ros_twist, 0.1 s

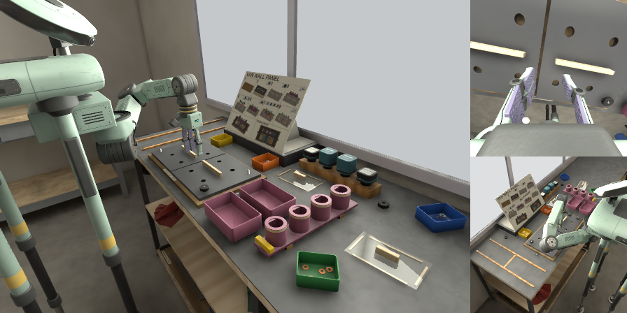R 489 -25 99, 0 -1 -100, 18 -98 1, 50. Base. Camera 94 -961 514, 48 77 -42, 83 -55 -7

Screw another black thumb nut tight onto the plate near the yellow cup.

twist: {linear: {x: 0.044, y: 0.186, z: -0.004}, angular: {x: -0.02, y: -0.01, z: 1.18}}
gripper: {position: 0.050}
cmd_vel: {linear: {x: 0.000, y: 0.000}, angular: {z: 0.00}}
